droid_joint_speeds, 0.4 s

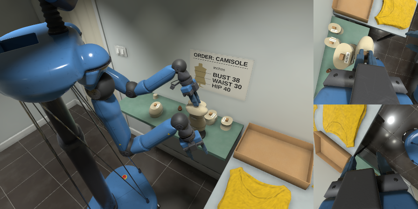R joints 40 0 131 0 -109 76, 374 -461 1025, 29 -24 -93, -84 40 -37, 62. L joints -45 46 79 8 -100 -15, 529 -269 1140, 20 -39 -90, -89 -46 0, 15. Torso joints 747. Base. Camera -30 -875 1778, 36 70 -61, 84 -53 -10

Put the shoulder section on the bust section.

[-0.02, -0.02, 0.04, -0.01, -0.01, 0.01, 0.34, 0.04, 0.00, 0.10, 0.02, -0.10, -0.02, 0.93, 0.000, 0.001, -0.002, 0.000]
